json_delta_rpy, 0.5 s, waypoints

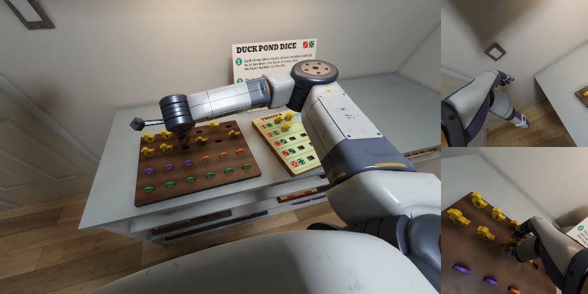R 520 24 872, 0 0 -100, 100 0 0, 8, tips 16 33 124, 23 57 125, 7 55 126, -9 40 58, -21 41 53. L 607 381 1218, 0 0 -100, -100 0 0, 96, tips 15 12 123, 21 -106 124, 4 -106 125, -13 -107 122, -28 -104 102. Base. Head -15 51. Camera 124 -19 1285, 61 -16 -78, -25 -97 0

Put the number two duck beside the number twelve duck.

{"right": {"position": {"x": -15.1, "y": -96.4, "z": 41.3}, "rotation": {"roll": -0.1, "pitch": 0.1, "yaw": 0.0}, "grip": 0.00, "thumb": {"thumb_x": 0.4, "thumb_y": 10.2, "thumb_z": -3.3}, "index": {"index_x": -0.7, "index_y": -4.1, "index_z": -1.3}, "middle": {"middle_x": -1.0, "middle_y": -5.6, "middle_z": -2.1}, "ring": {"ring_x": 0.0, "ring_y": 0.8, "ring_z": -0.8}, "little": {"little_x": 0.2, "little_y": 0.2, "little_z": -1.0}}, "left": {"position": {"x": -0.2, "y": 0.0, "z": 0.2}}, "base": {"forward": 0.0, "left": -0.1, "turn_left": 0.0}}
